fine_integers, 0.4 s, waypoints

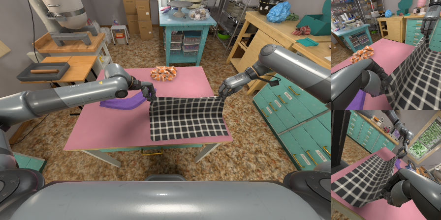R 532 -327 255, -2 7 -100, -6 100 7, 0, tips 13 48 120, 24 52 123, 6 58 125, -13 50 121. L 513 71 251, -27 -32 -91, -90 42 12, 0, tips 15 -48 120, 24 -54 125, 6 -57 125, -13 -50 121. Base. Head 0 54. Camera 123 0 700, 58 0 -81, 0 -100 0
53162,-32689,25481,876,-31178,-1110,0,1316,4752,12002,2395,5194,12312,560,5844,12511,-1287,5045,12113,51285,7104,25123,14884,-22863,1686,0,1507,-4750,12006,2415,-5449,12457,560,-5693,12513,-1280,-4965,12082,0,0,0,-8,9495

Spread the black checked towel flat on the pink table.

54594,-32707,24367,679,-31273,-1047,18,2110,7026,10777,2297,3700,11588,560,4665,11952,-1295,5040,12114,52713,7165,23909,15987,-22847,1707,0,2066,-7017,10720,2215,-3543,11553,560,-4516,11955,-1289,-4960,12084,-1,1,2,-9,9492
